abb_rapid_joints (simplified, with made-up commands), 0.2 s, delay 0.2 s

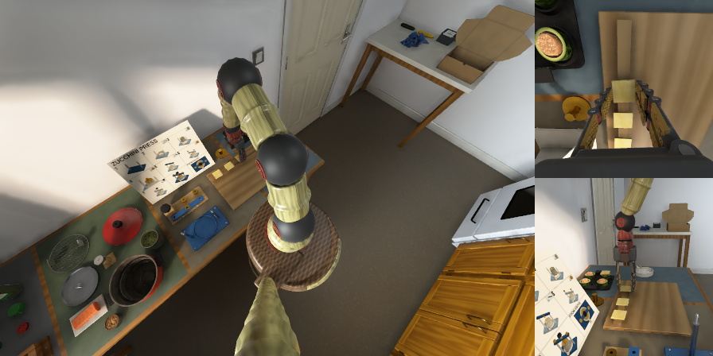R joints 21 27 41 85 0 25 -106, 542 -200 54, 0 0 -100, -100 9 0, 46. Torso joints 375. Base. Camera 20 142 986, 28 -33 -90, -75 -66 0
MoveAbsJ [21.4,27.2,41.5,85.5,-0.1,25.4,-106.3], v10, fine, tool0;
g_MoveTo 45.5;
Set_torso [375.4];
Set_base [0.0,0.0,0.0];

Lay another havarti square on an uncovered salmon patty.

MoveAbsJ [23.4,31.6,36.3,78.0,-0.1,33.6,-108.3], v300, fine, tool0;
g_MoveTo 43.8;
Set_base [-0.1,0.0,0.0];
